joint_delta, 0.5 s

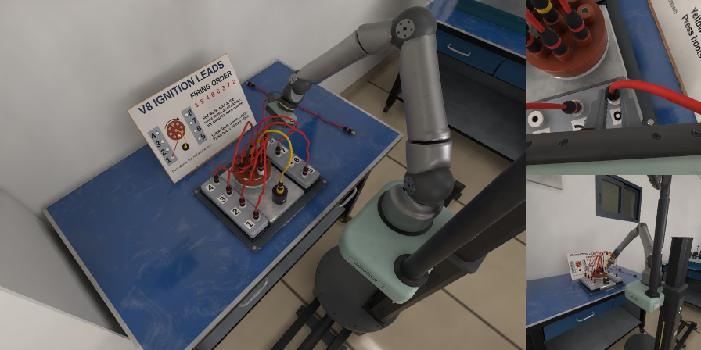R joints 33 41 36 109 22 34 -102, 552 82 913, 11 56 -82, 98 -19 0, 15. Torso joints 527. Base. Camera 19 626 1768, 41 -40 -82, -70 -72 0

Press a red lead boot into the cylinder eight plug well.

R501515501502498483490485
